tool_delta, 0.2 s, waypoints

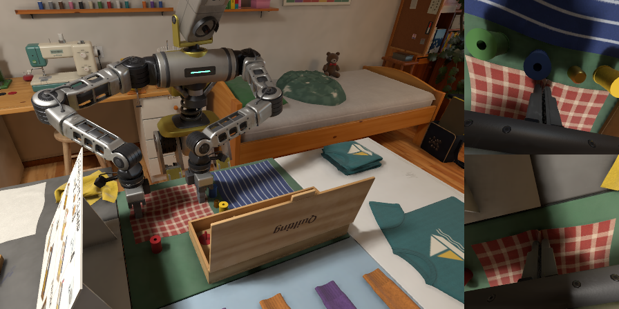R -273 634 658, 0 100 1, -40 -1 92, 2. L -87 634 733, 0 100 0, 40 0 -92, 2. Base. Camera 648, 1 53 85, 100 -3 0

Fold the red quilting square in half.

R500492486500503500498 L501506485501497500498 B500500500
